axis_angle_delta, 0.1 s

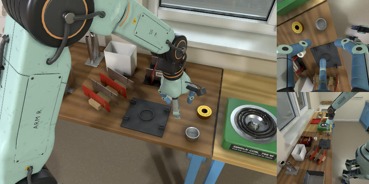R 462 -75 995, 15 -14 -98, -88 44 -20, 63, tips 0 -39 147, 34 20 147, -34 20 147. Base. Camera -11 -336 1624, 50 47 -73, 67 -74 -2

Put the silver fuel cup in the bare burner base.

position: 1.0 -1.2 -2.3; rotation: 0.43 -0.33 -0.84 9.5; gripper: 6.3; thumb: 0.0 -0.1 0.0; index: 0.0 0.0 0.0; middle: 0.0 0.0 0.0
base: 0.0 0.0 0.0
